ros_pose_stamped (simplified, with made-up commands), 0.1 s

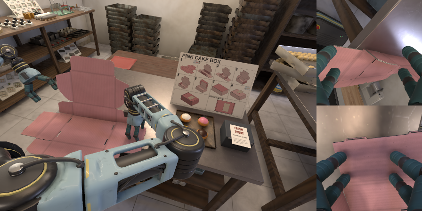R 477 -238 868, 0 0 -100, -100 -2 0, 59, tips 19 -39 131, 19 36 131, -19 38 131, -19 -37 131. L 514 263 938, -5 -59 -80, 66 -62 42, 90, tips 19 53 131, 19 -53 131, -19 -53 131, -19 53 131. Base. Camera 44 -417 1447, 74 15 -66, 26 -96 8
right_pose: {position: {x: 0.4768, y: -0.2380, z: 0.8682}, orientation: {x: 0.713, y: -0.702, z: -0.002, w: 0.000}}
right_gripper: {position: 0.0587}
right_thumb: {thumb_x: 0.0187, thumb_y: -0.0387, thumb_z: 0.1307}
right_index: {index_x: 0.0186, index_y: 0.0362, index_z: 0.1309}
right_middle: {middle_x: -0.0186, middle_y: 0.0381, middle_z: 0.1309}
right_ring: {ring_x: -0.0186, ring_y: -0.0375, ring_z: 0.1309}
left_pose: {position: {x: 0.5145, y: 0.2627, z: 0.9377}, orientation: {x: 0.891, y: 0.328, z: -0.133, w: 0.284}}
left_gripper: {position: 0.0896}
left_thumb: {thumb_x: 0.0186, thumb_y: 0.0530, thumb_z: 0.1314}
left_index: {index_x: 0.0186, index_y: -0.0529, index_z: 0.1308}
left_middle: {middle_x: -0.0186, middle_y: -0.0531, middle_z: 0.1309}
left_ring: {ring_x: -0.0186, ring_y: 0.0532, ring_z: 0.1310}
base: {forward: 0.0000, left: 0.0000, turn_left: 0.000}

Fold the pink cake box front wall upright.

right_pose: {position: {x: 0.4766, y: -0.2375, z: 0.8683}, orientation: {x: 0.712, y: -0.702, z: -0.002, w: 0.000}}
right_gripper: {position: 0.0674}
right_thumb: {thumb_x: 0.0187, thumb_y: -0.0437, thumb_z: 0.1307}
right_index: {index_x: 0.0186, index_y: 0.0432, index_z: 0.1309}
right_middle: {middle_x: -0.0186, middle_y: 0.0441, middle_z: 0.1309}
right_ring: {ring_x: -0.0186, ring_y: -0.0435, ring_z: 0.1309}
left_pose: {position: {x: 0.5126, y: 0.2621, z: 0.9380}, orientation: {x: 0.891, y: 0.332, z: -0.130, w: 0.281}}
left_gripper: {position: 0.0899}
left_thumb: {thumb_x: 0.0186, thumb_y: 0.0531, thumb_z: 0.1314}
left_index: {index_x: 0.0186, index_y: -0.0531, index_z: 0.1307}
left_middle: {middle_x: -0.0186, middle_y: -0.0534, middle_z: 0.1309}
left_ring: {ring_x: -0.0186, ring_y: 0.0535, ring_z: 0.1309}
base: {forward: -0.0002, left: 0.0000, turn_left: 0.000}
